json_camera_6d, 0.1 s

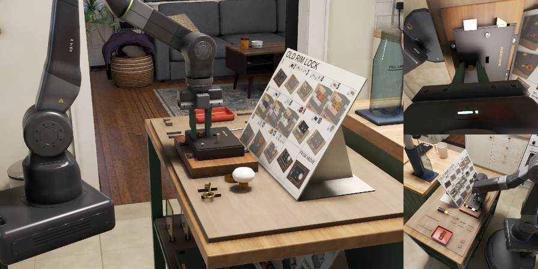R -3 -4 1466, 2 95 31, 98 -9 20, 26. Base. Camera 542, -2 -95 -31
{"arm": {"position": [-0.003, -0.004, 1.466], "rotation": [-0.221, -0.300, 0.928, 0.975, -0.089, 0.203], "gripper": 0.026}, "base": [0.000, 0.000, 0.000]}

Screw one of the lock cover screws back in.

{"arm": {"position": [-0.003, -0.018, 1.463], "rotation": [-0.362, -0.284, 0.888, 0.932, -0.132, 0.338], "gripper": 0.026}, "base": [0.000, 0.000, 0.000]}
